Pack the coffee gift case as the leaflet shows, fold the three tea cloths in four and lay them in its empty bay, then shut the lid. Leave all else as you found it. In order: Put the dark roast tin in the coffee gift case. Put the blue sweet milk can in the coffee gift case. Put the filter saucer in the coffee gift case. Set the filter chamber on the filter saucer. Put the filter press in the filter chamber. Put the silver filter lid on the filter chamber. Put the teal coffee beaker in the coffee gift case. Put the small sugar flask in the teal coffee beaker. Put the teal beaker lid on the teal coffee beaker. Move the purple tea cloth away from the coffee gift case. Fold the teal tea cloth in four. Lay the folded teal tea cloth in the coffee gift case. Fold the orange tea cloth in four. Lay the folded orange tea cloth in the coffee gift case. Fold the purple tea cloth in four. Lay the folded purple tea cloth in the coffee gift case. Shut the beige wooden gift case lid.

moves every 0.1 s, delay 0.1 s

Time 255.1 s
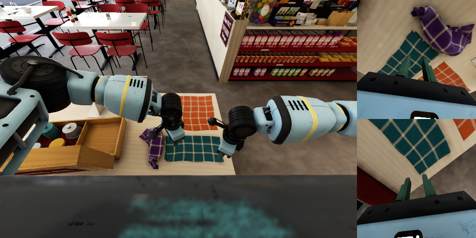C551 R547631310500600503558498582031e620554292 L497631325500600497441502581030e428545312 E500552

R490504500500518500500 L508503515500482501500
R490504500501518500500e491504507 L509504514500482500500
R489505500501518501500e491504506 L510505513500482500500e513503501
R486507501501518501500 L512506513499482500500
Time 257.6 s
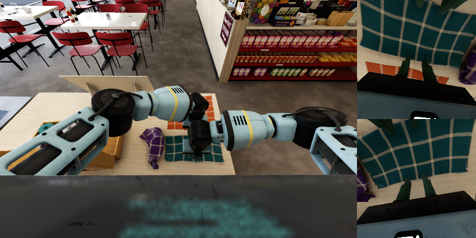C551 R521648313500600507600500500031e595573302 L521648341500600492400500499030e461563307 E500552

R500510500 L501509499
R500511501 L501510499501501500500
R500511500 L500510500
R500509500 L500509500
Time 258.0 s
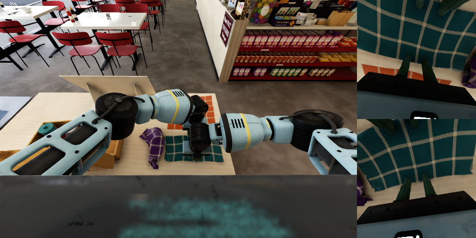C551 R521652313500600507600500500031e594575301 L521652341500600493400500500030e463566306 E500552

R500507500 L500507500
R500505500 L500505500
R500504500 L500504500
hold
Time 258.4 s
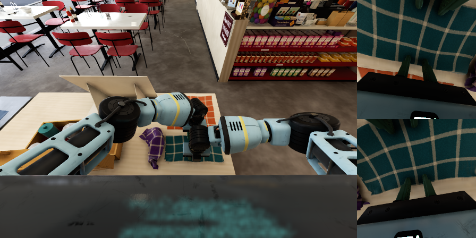C551 R521655313500600507600500500031e594576301 L521655341500600493400500500030e464568305 E500552

L500502500
hold
hold
R500503500500500500493 L500502500500500500493
hold
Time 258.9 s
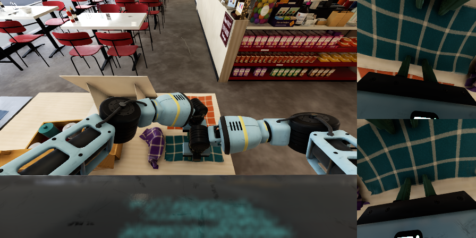C551 R521655314500600507600500500024e594576301 L521655341500600494400500500024e464568305 E500552

hold
hold
R501503500500500500493 L499502500500500500493
hold
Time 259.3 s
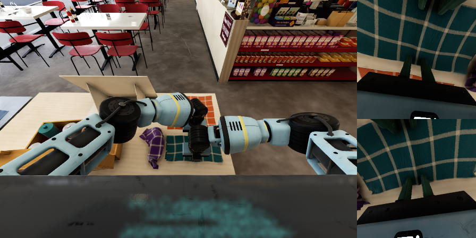C551 R521655314500600507600500500018e594576301 L521655341500600494400500500018e464568305 E500552

hold
hold
R501503500500500500494 L499502500499500500494
hold
hold
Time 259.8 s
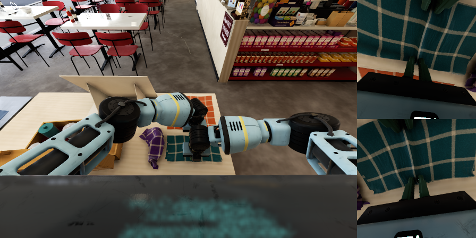C551 R521655314500600507600500501012e594576301 L521655341500600493400500500012e463568305 E500552

hold
R501503500500500500496 L500502500500500500496
hold
hold
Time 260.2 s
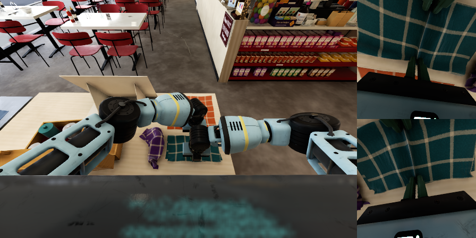C551 R521655314500600507600500501007e594576301 L521655341500600493400500500007e463568305 E500552

hold
R500503500500500500495
hold
hold
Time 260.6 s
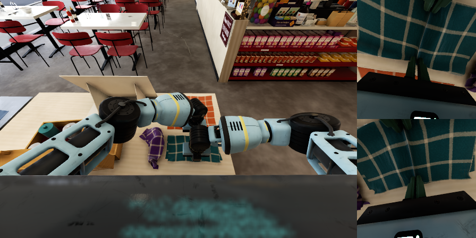C551 R521655314500600507600500501002e594576301 L521655341500600493400500500007e463568305 E500552

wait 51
R500502500501500500500
R500500500502500500500
R501499501503500500500
R501497502503500500500
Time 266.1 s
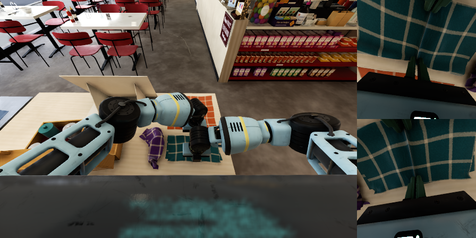C551 R522654314500599510600500501002e595576301 L521655341500600493400500500007e464568305 E500552

R500497504504500500500
R500498505504500500500
R500499505503500500500
R500499504502500500530
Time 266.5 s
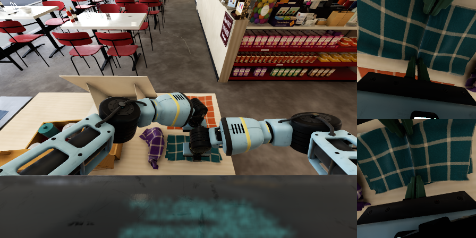C551 R522653315500599515600500501002e595576301 L521655341500600493400500500007e463568305 E500552

hold
hold
hold
hold
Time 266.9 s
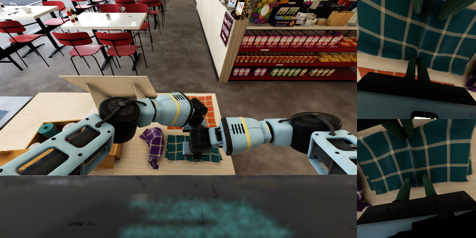C551 R521653316500599516600500501032e595576301 L521655341500600493400500500007e463568305 E500552

hold
R500500498
R500500496
R500500494
R500499493500501500500e500498501
R500499494
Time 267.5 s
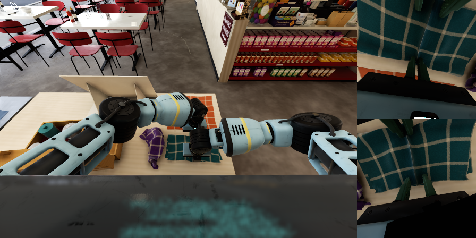C551 R521653313500599516600500500032e595576301 L521655341500600493400500500007e463568305 E500552

R500499495
hold
hold
hold
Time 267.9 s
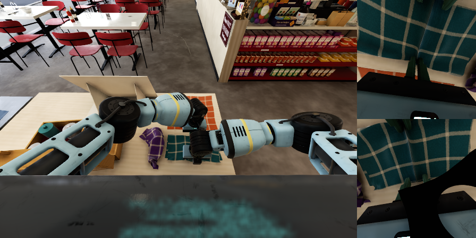C551 R521653312500599516600500500032e595575301 L521655341500600493400500500007e463568305 E500552

R500501500502500500495
R500502499505500500500
R501503497507499500500
R501503497508500500500
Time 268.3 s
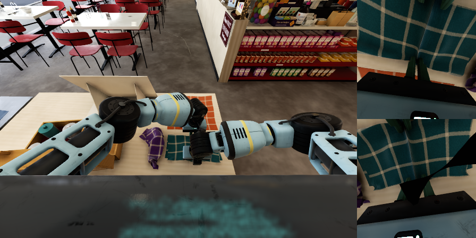C551 R521653312500598521600500500027e595577300 L521655341500600493400500500007e463568305 E500552

R501503498506500500500
R500504499
R500504500501500499500
R500503500
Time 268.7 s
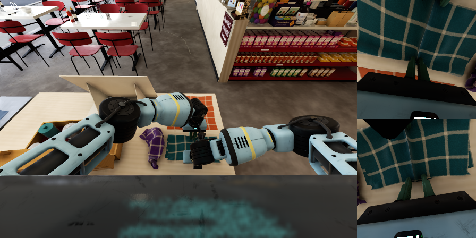C551 R522654311500596527600500501027e595578299 L521655341500600493400500500007e463568305 E500552

R500503500500500500500
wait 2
R500501500
R500499500
R500499502
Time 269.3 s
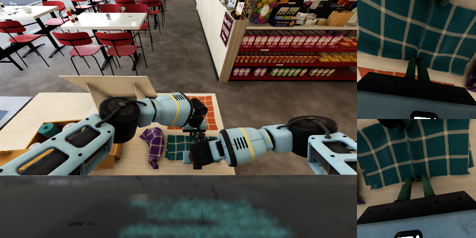C551 R522654311500596528600500500027e595578299 L521655341500600493400500500007e464568305 E500552

R500499503
R500501503
R500503502
R500503500
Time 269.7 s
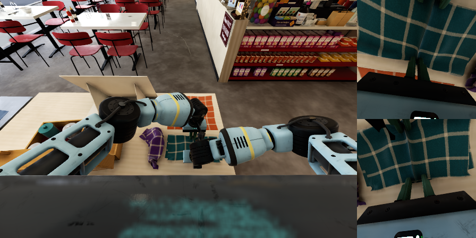C551 R522654312500596528600500500027e595578300 L521655341500600493400500500007e463568305 E500552

hold
R500503500500500500494
hold
hold
hold
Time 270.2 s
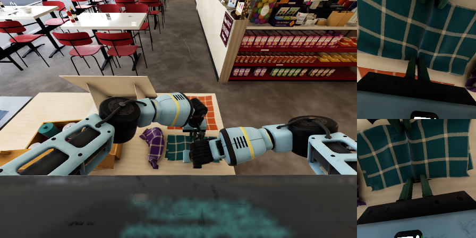C551 R522654312500596528600500500022e595578300 L521655341500600493400500500007e464568305 E500552

R500503500499500500494
hold
hold
hold
R500503500500500501495
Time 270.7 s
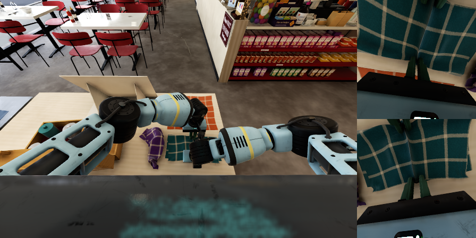C551 R522654312500596528600499500016e595578300 L521655341500600493400500500007e464568305 E500552

hold
R500503499500500500500
hold
R500503500500500500497
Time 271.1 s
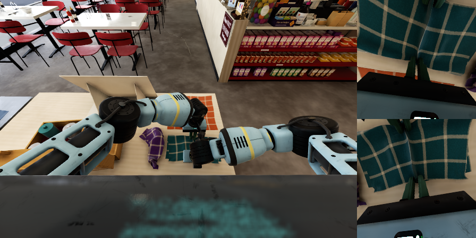C551 R522654312500596528600500500011e595578299 L521655341500600493400500500007e463568305 E500552

R500503500500500500504
hold
hold
R500503499499500500490
